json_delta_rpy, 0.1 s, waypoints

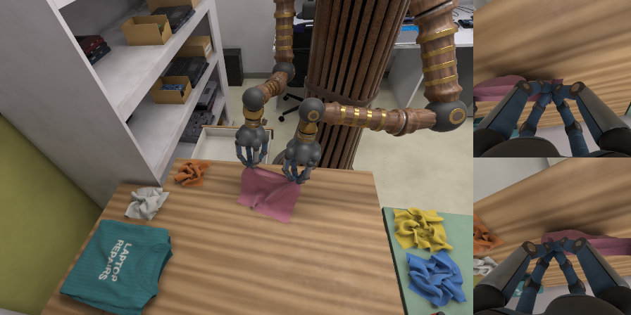R 595 39 931, 23 9 -97, 44 88 18, 6, tips 0 -7 179, 13 2 176, 1 18 177, -9 3 178. L 524 229 931, 23 9 -97, -87 47 -17, 6, tips 0 10 178, 15 -1 178, 0 -15 176, -14 -3 179. Base. Camera 1010 542 1699, -38 -55 -74, -74 66 -11

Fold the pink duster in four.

{"right": {"position": {"x": 0.3, "y": 9.8, "z": 43.3}, "rotation": {"roll": 1.6, "pitch": -4.5, "yaw": -0.5}, "grip": 0.00, "thumb": {"thumb_x": 0.0, "thumb_y": 15.1, "thumb_z": -9.6}, "index": {"index_x": -17.3, "index_y": -1.8, "index_z": -10.9}, "middle": {"middle_x": -0.4, "middle_y": -18.3, "middle_z": -10.4}, "ring": {"ring_x": 21.0, "ring_y": -2.8, "ring_z": -13.4}}, "left": {"position": {"x": 3.5, "y": 11.3, "z": 43.9}, "rotation": {"roll": 1.9, "pitch": -4.8, "yaw": -0.8}, "grip": 0.00, "thumb": {"thumb_x": 0.0, "thumb_y": -14.6, "thumb_z": -9.1}, "index": {"index_x": -21.0, "index_y": 0.8, "index_z": -12.9}, "middle": {"middle_x": -0.4, "middle_y": 15.3, "middle_z": -9.4}, "ring": {"ring_x": 24.1, "ring_y": 2.7, "ring_z": -15.2}}, "base": {"forward": -0.3, "left": 0.1, "turn_left": 0.0}}
